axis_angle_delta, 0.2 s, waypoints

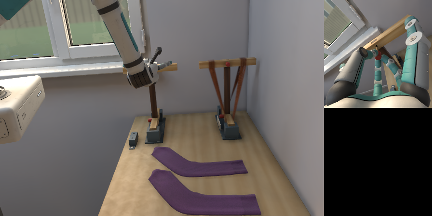R 539 422 305, 26 95 -18, -5 -17 -98, 12, tips 0 -13 146, 90 -29 145, 9 12 146, -8 12 146, -97 -32 142. Base. Camera 368 -691 563, 18 92 -35, 97 -22 -8

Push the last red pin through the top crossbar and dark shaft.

position: 0.2 0.4 0.0; gripper: 0.1; thumb: 0.0 2.5 -1.8; index: 0.1 0.0 0.0; middle: -1.4 -2.1 -1.7; ring: 1.5 -1.9 -1.7; little: -0.3 -0.1 -0.2
base: 0.0 0.0 0.0
